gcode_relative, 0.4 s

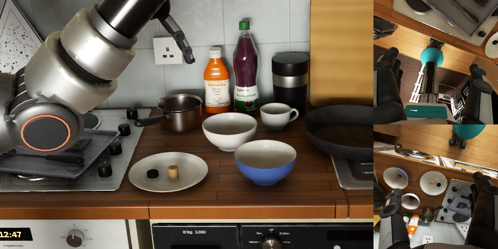R 333 -446 359, 0 0 -100, 0 100 0, 126, tips 0 -75 145, 23 74 147, 0 74 147, -23 74 147. L 528 -30 382, 0 0 -100, 0 -100 0, 126, tips 0 76 145, 23 -74 147, 0 -74 147, -23 -74 147. Base. Camera -668 -345 668, 90 -14 -41, -19 -98 -7

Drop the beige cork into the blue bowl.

M100 (base) 0.5 -0.1 0.0
